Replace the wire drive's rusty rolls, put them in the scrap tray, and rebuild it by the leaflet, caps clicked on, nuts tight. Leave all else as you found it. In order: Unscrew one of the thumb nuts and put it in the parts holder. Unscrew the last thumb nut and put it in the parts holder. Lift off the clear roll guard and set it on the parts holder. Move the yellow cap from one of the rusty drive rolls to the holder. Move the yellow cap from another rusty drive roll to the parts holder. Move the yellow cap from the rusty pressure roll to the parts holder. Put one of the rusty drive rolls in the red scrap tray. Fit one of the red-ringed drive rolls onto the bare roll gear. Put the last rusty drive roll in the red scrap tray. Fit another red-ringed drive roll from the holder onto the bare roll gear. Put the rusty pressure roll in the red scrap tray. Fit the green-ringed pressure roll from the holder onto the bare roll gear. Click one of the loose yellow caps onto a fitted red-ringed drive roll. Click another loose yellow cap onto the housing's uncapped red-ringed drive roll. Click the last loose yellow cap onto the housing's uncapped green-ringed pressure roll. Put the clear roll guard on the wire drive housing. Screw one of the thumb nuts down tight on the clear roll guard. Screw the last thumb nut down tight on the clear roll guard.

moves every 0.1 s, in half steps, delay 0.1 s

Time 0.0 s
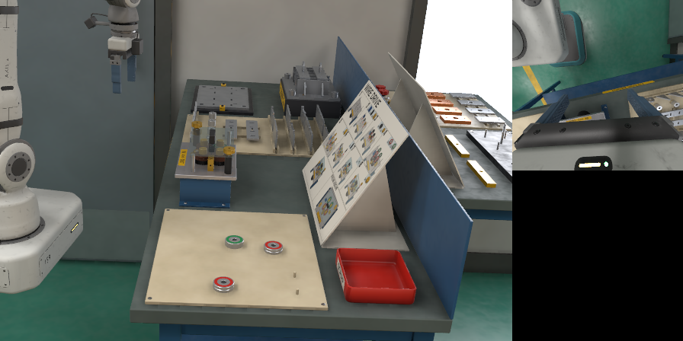C522 R424618667499600500512500599110e376539591

hold
B504500500
B514500500
B527500500
B538500500
B543500500
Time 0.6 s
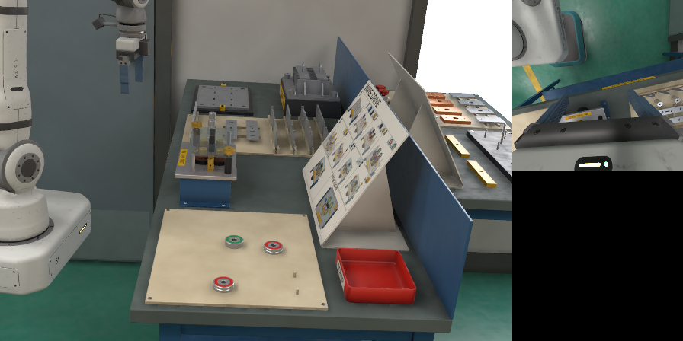C522 R431618666500600500512500599110e382539590

B543500500
B537500500
B527500500
hold
hold
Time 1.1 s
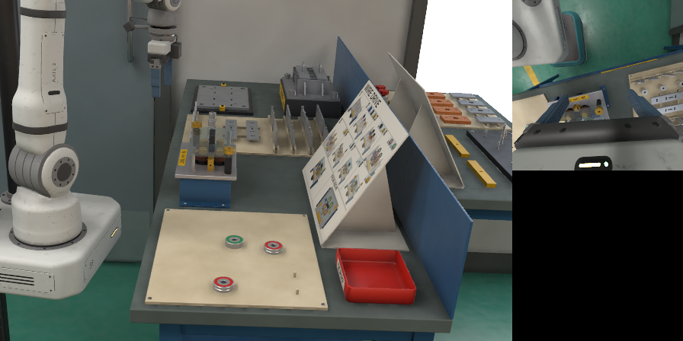C522 R449618664499600500513500599110e400539588

hold
hold
hold
hold
R506502500500512500460
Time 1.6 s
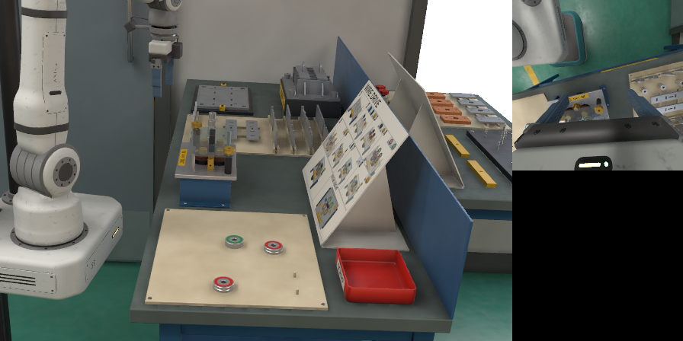C522 R449618664499600500512500599110e401539588

R514506497500530500460
R526512498500558500460
R535516497500580500460
R544518497500596500460
R547518494499604499460
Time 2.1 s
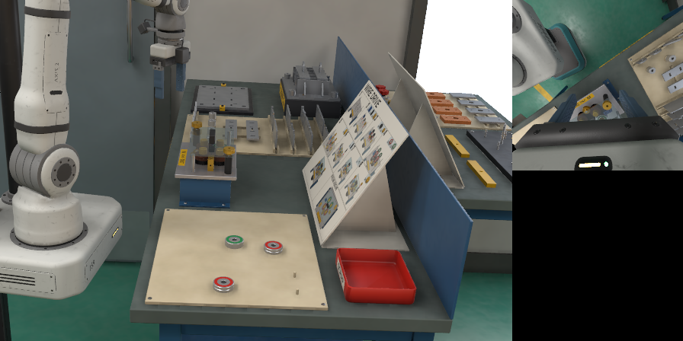C522 R455621664499600500554500584076e403539590

R547520494499606499467
R547520497500606497500
R547520497501608499500
R545520495501604499500
R537528495500586500500
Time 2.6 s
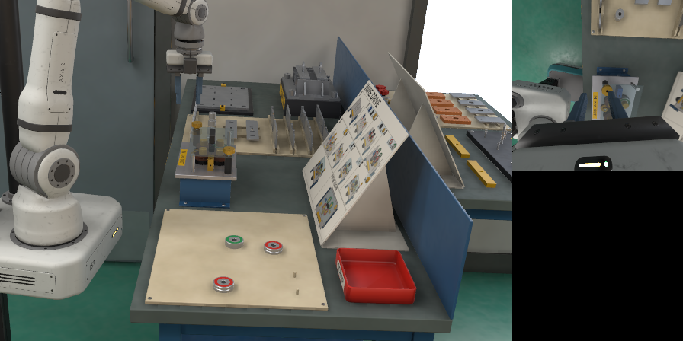C522 R466626662499600500600501506038e408540595

R527534496499562499500
R514532497499534499500
R506524500501514499500
R500514500
R500506500500500500500
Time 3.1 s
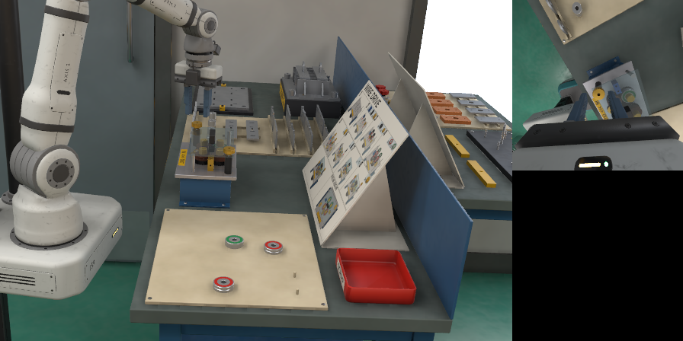C522 R471633662500600500595500468038e413541598

hold
hold
hold
R500504494
R500510492
R500520492
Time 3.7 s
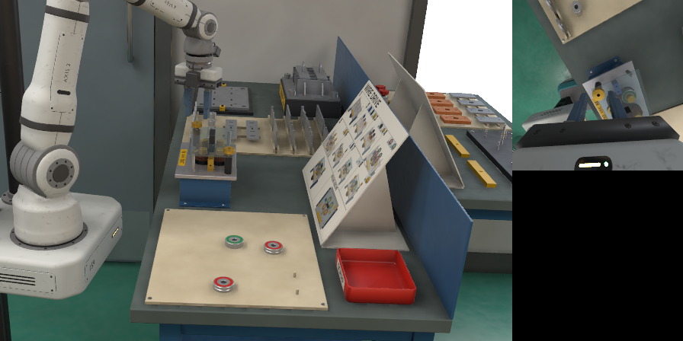C522 R471634661500600500595500468038e413541599

R500526497
R501526499
R500518500
hold
hold
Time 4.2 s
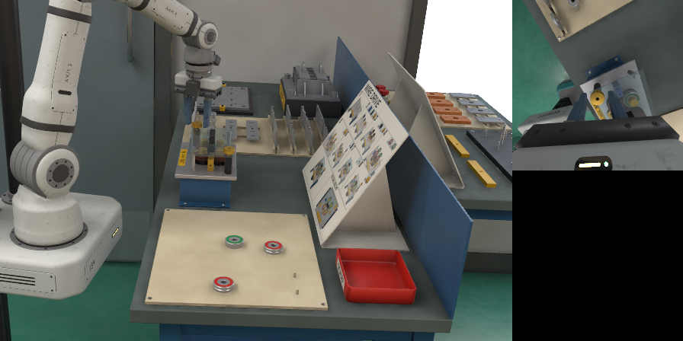C522 R471639660500600500595500468038e414541600

R500500500
R500500500500500500462
hold
hold
hold
hold
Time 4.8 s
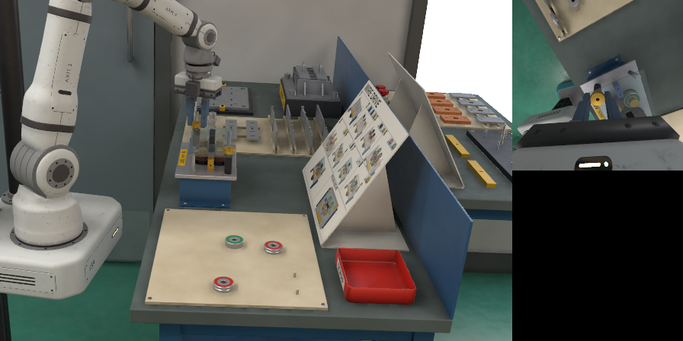C522 R471639661500600500595500468025e414541600

hold
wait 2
R500500500500454500500
R500500500500406500500
R500500500500378500500
R501500499500374500500
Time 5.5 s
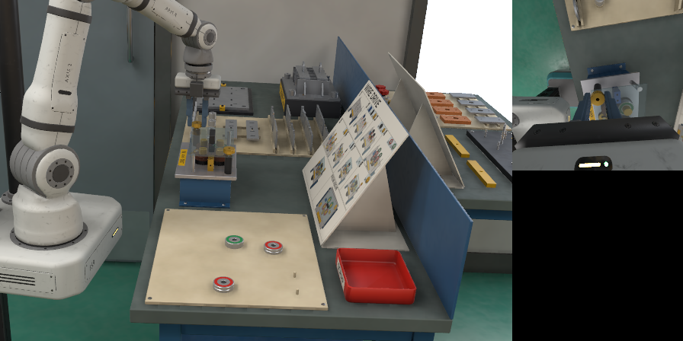C522 R471639661500600500600500509025e414541600

R501500499500372500500
R501500499499372501500
R501500499499372501500
R503500500500372500500
R503500500500370500500
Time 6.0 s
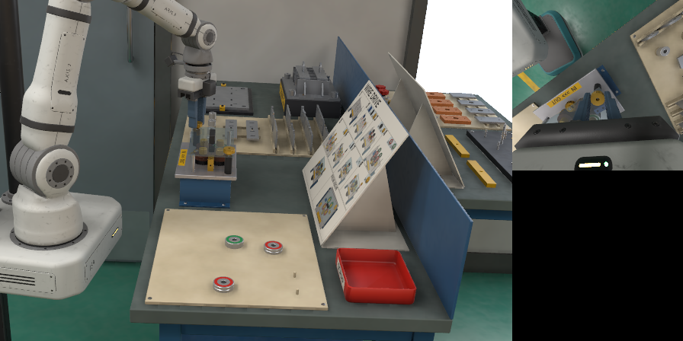C522 R471639660500600500536500593025e414541599

R503500500499370499500
R504500502499372499500
R504500502500372500500
R503500503499372501500
R503500503500372500500
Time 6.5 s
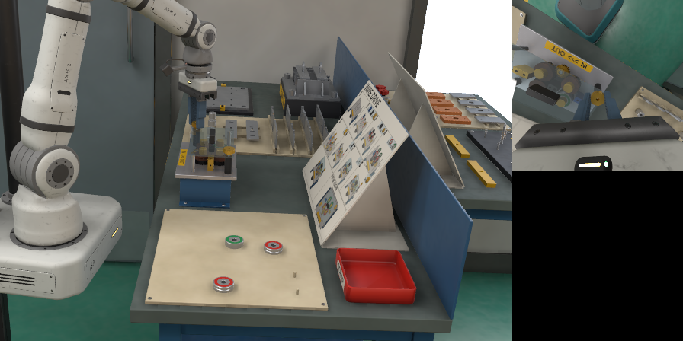C522 R471639660500600500431500573025e414541599

R503500503500372500500
R501500504500370500500
R501500504500370500500
R501500504500372500500
R500500503500372500500
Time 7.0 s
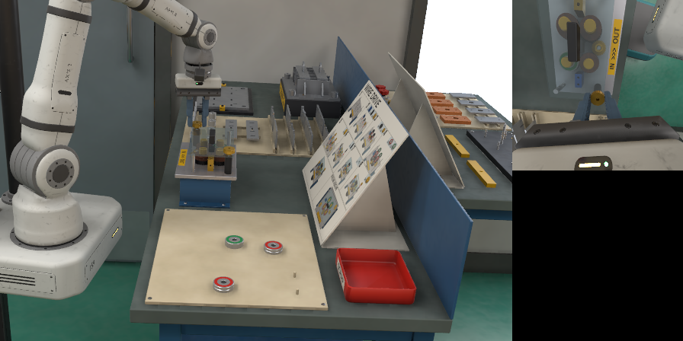C522 R471639660500600500405500470025e414541600

R500500503500372500500
R500500503501370501500
R500500503500372503500
R499500501499374501500
R499500501500386500510
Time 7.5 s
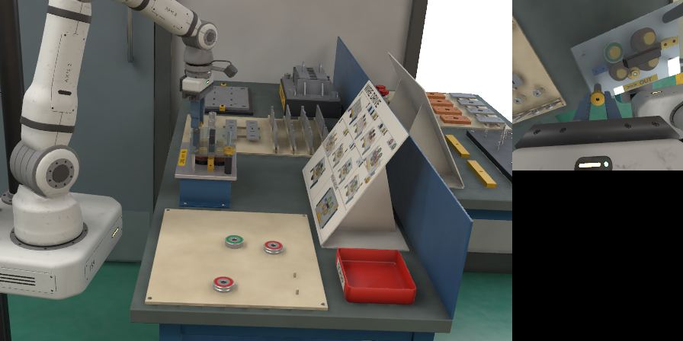C522 R472639660500600500486500401025e414541599

R499500501500426500500
R499500501500470500500
hold
R500500500500508500500
R500498497500546500500
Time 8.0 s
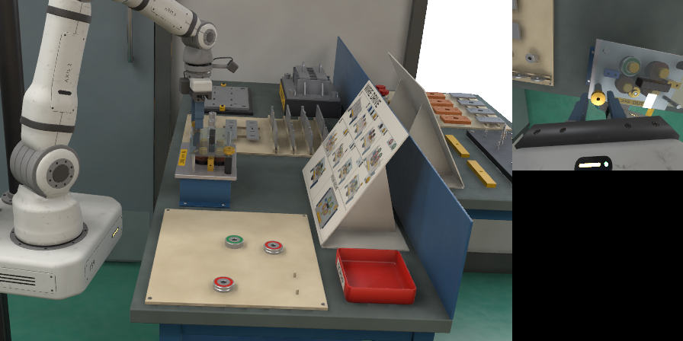C522 R471639661500600500529500404035e414541599

R500500497500590500500
R500500500500618500500
R500500500500626500500
R500498500500628500500
R500500500500628500500
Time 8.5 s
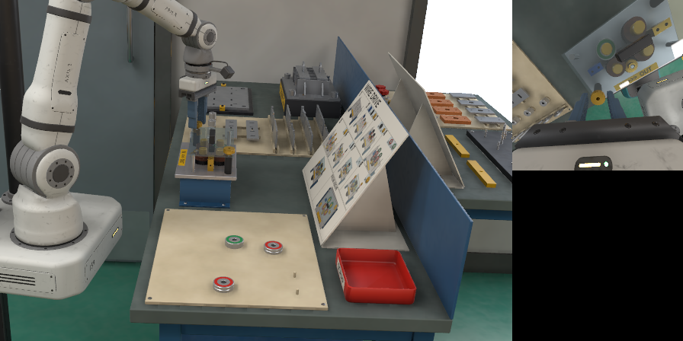C522 R471639660500600500447500415035e414541599

R500500500501628499500
R500500500501628499500
R499498499500630500500
R500500500500630500500
R501500501500628500500
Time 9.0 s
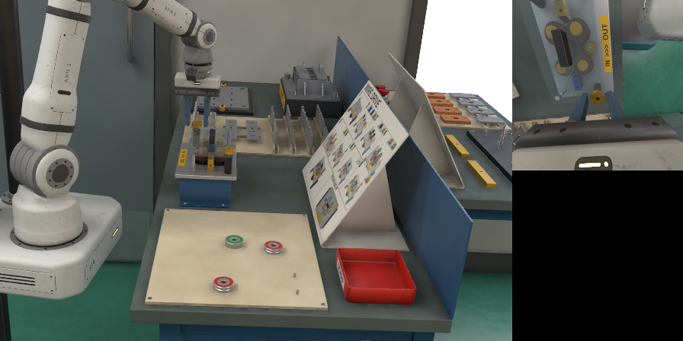C522 R471639660500600500401500511035e414541599

R500500500501628499500
R500500500501628499500
R500500500500628500500
R500500500500628500500
R500500500500628500500
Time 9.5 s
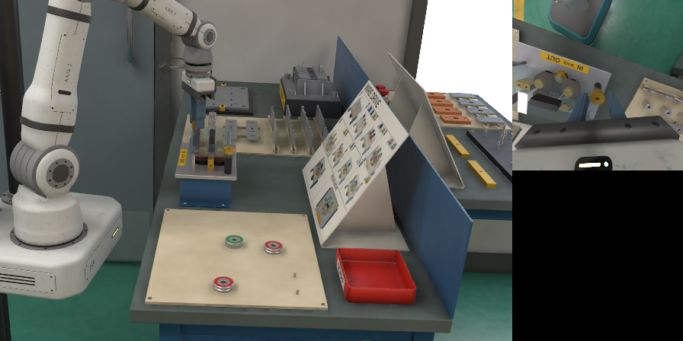C522 R471639660500600500467500594035e414541599

R499500499501628499500
R500498500501630499500
R500498500501630499500
R500500500501628499500
R500500500501628499500
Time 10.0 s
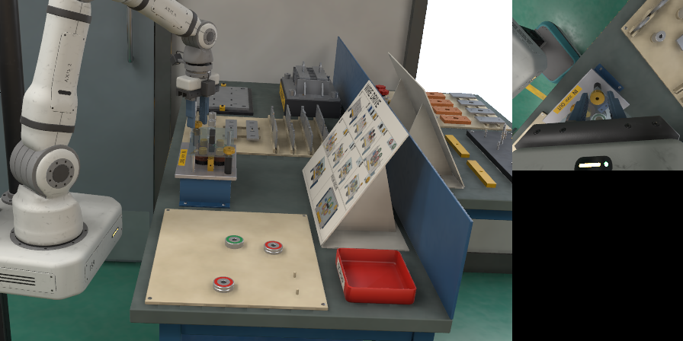C522 R471639660500600500571500570035e414541599

R500500500500628500500
R500500500500626500500
R500500500501614499465
R500500500501574499500
hold
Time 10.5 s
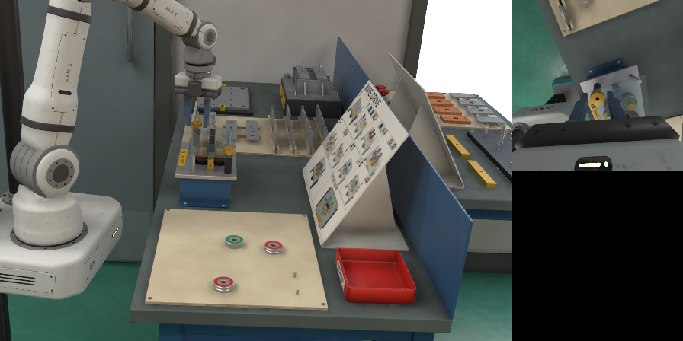C522 R471639660500600500596500474033e414541599

R500500500
R500500500500500500500
hold
R500500500500492500500
R500500500500452500500
R500500500500410500500
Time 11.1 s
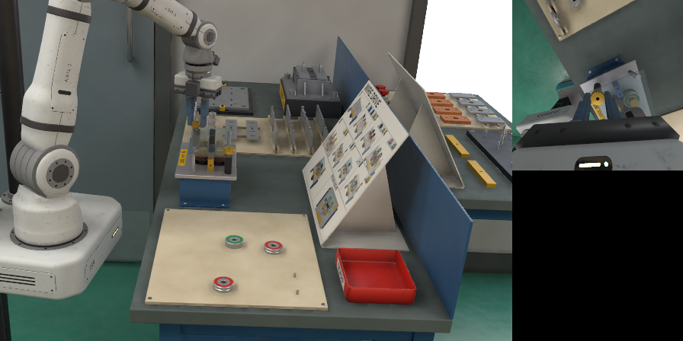C522 R471639660500600500596500472025e414541599

R500500500500382500500
R500500500499374501500
R500500500499372501500
R500500500499372501500
R500500500499372501500
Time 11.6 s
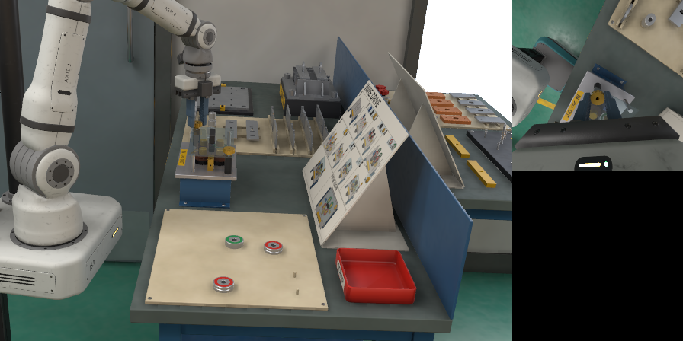C522 R471639660500600500573500569025e414541599

R500500500499372501500
R500500500499372501500
R500500500497370500500
R500500500497370500500
R500500500497372500500
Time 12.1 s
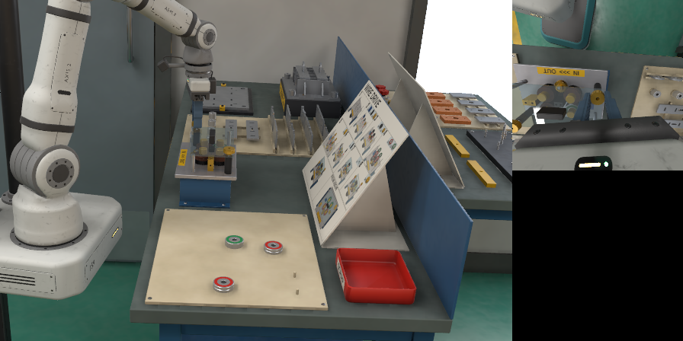C522 R471639660500600501469499595025e414541599

R500500500497372500500
R500500500497372500500
R500500500499370499500
R500500500500370500500
R500500500500372500500
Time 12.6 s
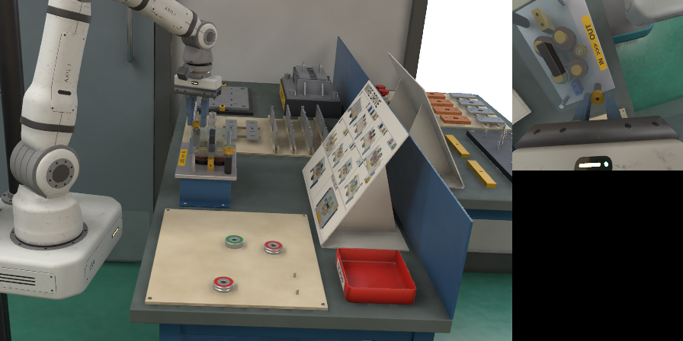C522 R471639660500600500401500514025e414541599

R500500500500372500500
R500500500500372500500
R500500500499372501500
R500500500497372500500
R500500500499372499500
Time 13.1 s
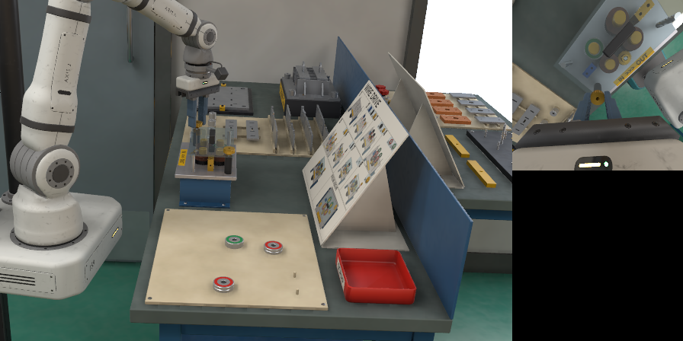C522 R471639660500600500444500417025e414541599

R500500500500374500500
R500500500499384501510
R500500500499426501500
R500500500500470500500
hold
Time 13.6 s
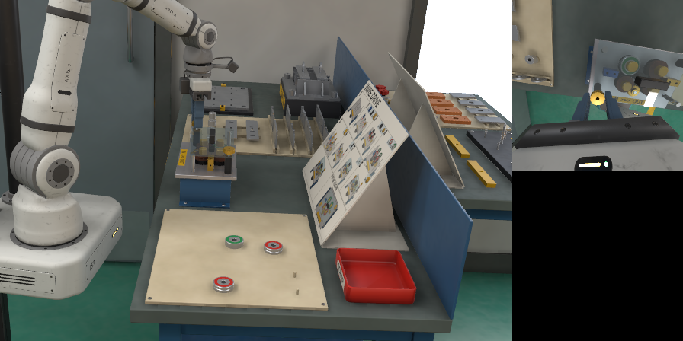C522 R471639660500600500528500404032e414541599

hold
hold
R500500500500546500500
R500500500500594500500
R500500500500622500500
R500498500500626500500
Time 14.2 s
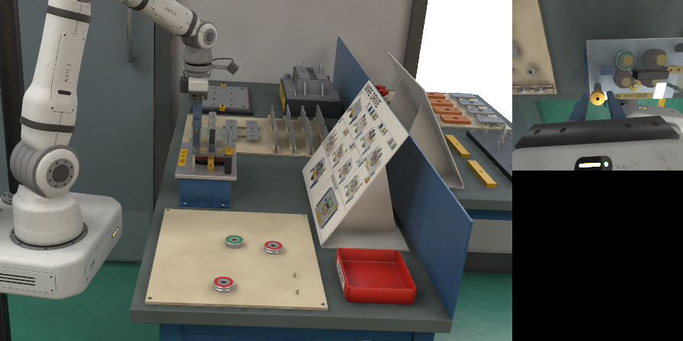C522 R471639660500600500499500400035e414541599

R500498500500628500500
R500500500500628500500
R500500500500628500500
R500500500501628499500
R500500500501628499500
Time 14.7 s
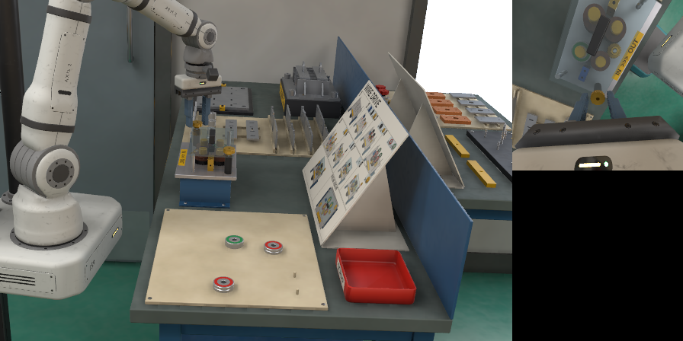C522 R471639660500600500410500456035e414541599

R500500500500628500500
R500500500500630500500
R500500500500630500500
R499500499500628500500
R500500500500628500500
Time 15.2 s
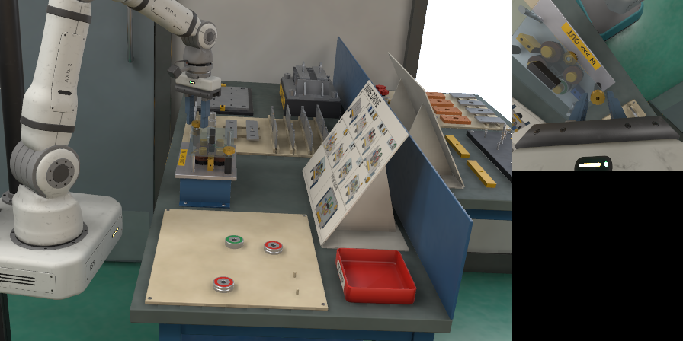C522 R471639660500600500422500563035e414541599

R500500500501628499500
R500498500501628499500
R500498500501628499500
R500500500500628500500
R500500500500628500500
